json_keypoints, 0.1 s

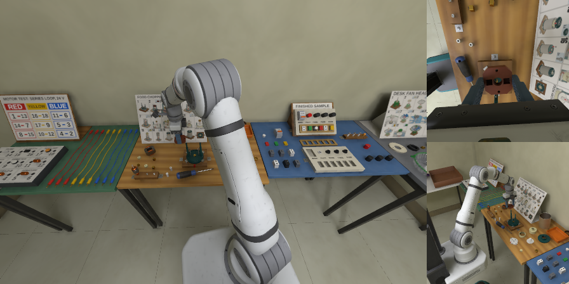R 599 182 170, 0 0 -100, 99 -13 0, 53. Base. Camera 3 133 710, 69 -15 -71, -21 -98 0
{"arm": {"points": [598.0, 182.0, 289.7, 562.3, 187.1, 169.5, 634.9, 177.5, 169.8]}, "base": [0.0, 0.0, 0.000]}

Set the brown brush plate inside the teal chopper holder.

{"arm": {"points": [583.8, 143.4, 293.4, 552.8, 147.6, 173.3, 615.4, 137.6, 173.6]}}
